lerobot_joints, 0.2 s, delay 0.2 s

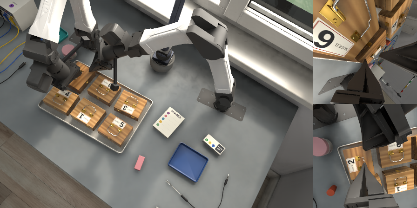R joints 9 2 117 71 81 13, 239 -236 71, -20 12 -97, 10 99 11, 1. L joints 82 27 105 -1 97 -69, 198 -217 49, 22 -72 -66, 44 -53 73, 0. Camera 597 158 913, -41 -9 -91, -43 90 10
{"right_j1.pos": 8.7, "right_j2.pos": 2.0, "right_j3.pos": 117.5, "right_j4.pos": 70.8, "right_j5.pos": 81.2, "right_j6.pos": 12.8, "right_grip.pos": 1, "left_j1.pos": 81.6, "left_j2.pos": 27.4, "left_j3.pos": 105.1, "left_j4.pos": -1.1, "left_j5.pos": 96.7, "left_j6.pos": -69.1, "left_grip.pos": 0}

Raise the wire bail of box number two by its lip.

{"right_j1.pos": 5.6, "right_j2.pos": 1.2, "right_j3.pos": 117.3, "right_j4.pos": 72.3, "right_j5.pos": 81.7, "right_j6.pos": 9.7, "right_grip.pos": 0, "left_j1.pos": 81.6, "left_j2.pos": 27.4, "left_j3.pos": 105.1, "left_j4.pos": -1.1, "left_j5.pos": 96.7, "left_j6.pos": -69.1, "left_grip.pos": 0}
